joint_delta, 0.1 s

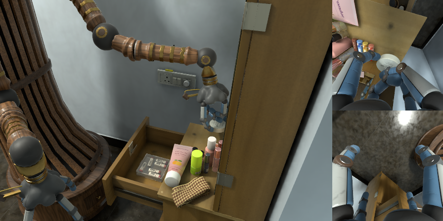R joints 14 -1 20 105 0 -104 -124, 455 -491 118, 0 0 -100, 0 100 0, 195, tips 0 -110 179, 109 0 179, 0 109 179, -109 0 179. L joints -35 49 57 56 -27 -72 -41, 888 54 203, 30 -17 -94, -81 48 -34, 0, tips 0 -18 153, 42 0 180, 0 23 112, -43 0 181. Torso joints 363. Camera 986 -852 911, -28 76 -59, 94 34 0

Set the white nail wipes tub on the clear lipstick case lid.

L499499500502500499500500t500492490i488500496m500502501r511500497
